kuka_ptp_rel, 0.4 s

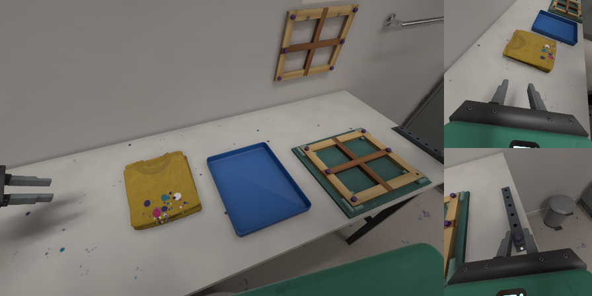R joints 105 96 -133 51 -20 44 -80, 417 -918 40, 74 0 -67, 0 -100 1, 25. L joints 34 88 -42 117 122 -51 126, 488 345 143, 27 -68 -68, -93 -37 1, 43. Torso joints 580. Base. Camera 131 -19 571, 67 -15 -72, -22 -97 0

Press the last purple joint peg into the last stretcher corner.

R: PTP_REL {A1 0.04, A2 -0.21, A3 -0.47, A4 -0.28, A5 0.65, A6 0.09, A7 -0.37}
R: GRIP(0.5)
